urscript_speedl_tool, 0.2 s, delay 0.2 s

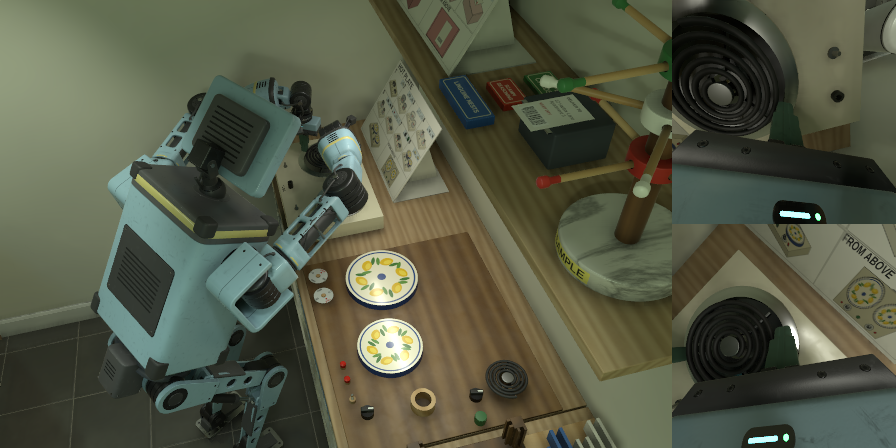R -35 1327 1654, 19 83 52, 94 0 -34, 0. L -182 1326 1713, -3 100 1, -95 -3 31, 0. Base. Camera 1420, -4 70 71, 100 6 0

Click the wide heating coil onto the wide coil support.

speedl(in_tool([0.000, 0.000, 0.000, 0.00, 0.00, 0.00]), a=5) # right
rq_move(255) # right
speedl(in_tool([-0.002, 0.000, 0.003, 0.00, 0.00, 0.00]), a=5) # left
rq_move(255) # left
set_base([0.000, 0.000, 0.00])
